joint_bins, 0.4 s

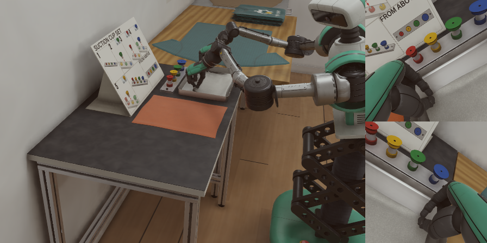R joints 65 49 -40 92 53 -72 30, 651 -263 34, -1 13 -99, 100 0 -1, 0, tips 15 39 123, 17 53 124, 6 45 63, -10 43 56, -22 42 51. L joints 90 12 -75 76 45 -73 65, 652 -62 36, -1 -14 -99, -100 2 1, 0, tips 16 -38 124, 18 -52 124, 7 -45 63, -10 -43 56, -22 -42 51. Torso joints 150. Base. Camera 315 1503 772, 21 -84 -50, -96 -26 4

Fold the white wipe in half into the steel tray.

129 125 127 122 127 131 125 0 128 128 128 128 128 128 128 128 128 128 128 128 128 128 128 127 125 128 120 128 132 125 0 128 128 128 128 128 128 128 128 128 128 128 128 128 128 128 128 128 128 128
